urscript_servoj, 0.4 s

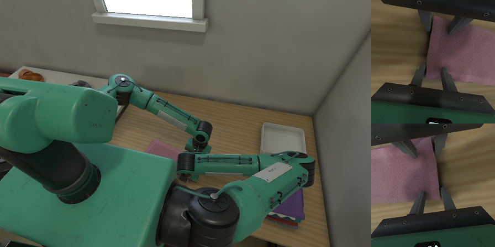R joints 60 40 -103 136 38 -82 110, 332 -108 17, 18 10 -98, -13 -98 -12, 37. L joints 84 -7 -115 86 94 -74 -98, 425 -122 17, -14 15 -98, 18 98 12, 38. Torso joints 627. Base. Camera -28 -255 871, 60 22 -77, 28 -96 -5
servoj([1.0441, 0.6978, -1.8036, 2.3776, 0.6712, -1.4336, 1.9253]) # right
rq_move(170) # right
servoj([1.4604, -0.1183, -2.0013, 1.4979, 1.6446, -1.2901, -1.7061]) # left
rq_move(168) # left
set_torso([0.627])
set_base([0.000, 0.000, 0.0000])

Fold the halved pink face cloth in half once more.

servoj([1.0414, 0.6901, -1.8032, 2.3684, 0.6723, -1.4341, 1.9247]) # right
rq_move(176) # right
servoj([1.4577, -0.1125, -2.0047, 1.5027, 1.6396, -1.2867, -1.7055]) # left
rq_move(177) # left
set_base([0.000, 0.000, -0.0002])
